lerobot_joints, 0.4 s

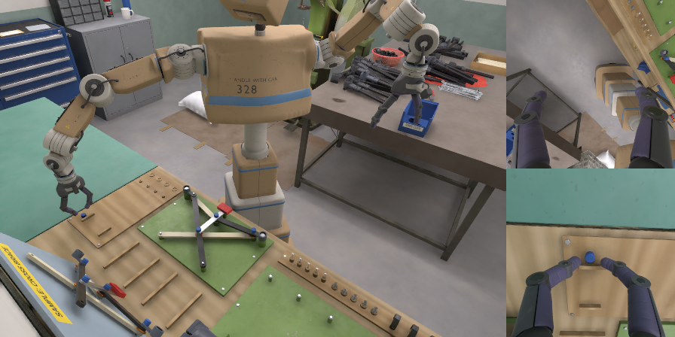R joints 56 78 -108 48 -44 26 -56, 183 -715 38, -1 0 -100, -62 78 1, 28, tips 0 -23 146, 0 22 147. L joints 141 14 -146 70 -75 58 -142, 446 308 445, 0 0 -100, 0 -100 0, 126, tips 0 75 146, 0 -74 147. Torso joints 607. Base. Camera 1147 -311 900, -76 20 -61, 24 97 3
{"right_j1.pos": 56.4, "right_j2.pos": 77.8, "right_j3.pos": -108.0, "right_j4.pos": 47.7, "right_j5.pos": -44.0, "right_j6.pos": 25.7, "right_j7.pos": -56.4, "right_grip.pos": 22, "right_thumb_x.pos": 0.0, "right_thumb_y.pos": -22.7, "right_thumb_z.pos": 145.9, "right_index_x.pos": 0.0, "right_index_y.pos": 22.2, "right_index_z.pos": 146.6, "left_j1.pos": 141.5, "left_j2.pos": 14.2, "left_j3.pos": -145.9, "left_j4.pos": 70.2, "left_j5.pos": -75.4, "left_j6.pos": 58.3, "left_j7.pos": -142.0, "left_grip.pos": 100, "left_thumb_x.pos": 0.0, "left_thumb_y.pos": 74.5, "left_thumb_z.pos": 146.0, "left_index_x.pos": 0.0, "left_index_y.pos": -74.0, "left_index_z.pos": 146.6, "t1.pos": 606.9, "forward.pos": 0.0, "left.pos": 0.0, "turn_left.pos": 0.0}

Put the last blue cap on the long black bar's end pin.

{"right_j1.pos": 55.4, "right_j2.pos": 77.6, "right_j3.pos": -107.6, "right_j4.pos": 48.0, "right_j5.pos": -42.8, "right_j6.pos": 25.2, "right_j7.pos": -55.5, "right_grip.pos": 23, "right_thumb_x.pos": 0.0, "right_thumb_y.pos": -23.2, "right_thumb_z.pos": 146.6, "right_index_x.pos": 0.0, "right_index_y.pos": 22.2, "right_index_z.pos": 147.0, "left_j1.pos": 141.5, "left_j2.pos": 14.2, "left_j3.pos": -145.9, "left_j4.pos": 70.2, "left_j5.pos": -75.4, "left_j6.pos": 58.3, "left_j7.pos": -142.0, "left_grip.pos": 100, "left_thumb_x.pos": 0.0, "left_thumb_y.pos": 74.5, "left_thumb_z.pos": 146.0, "left_index_x.pos": 0.0, "left_index_y.pos": -74.0, "left_index_z.pos": 146.6, "t1.pos": 606.9, "forward.pos": 0.0, "left.pos": 0.0, "turn_left.pos": 0.0}
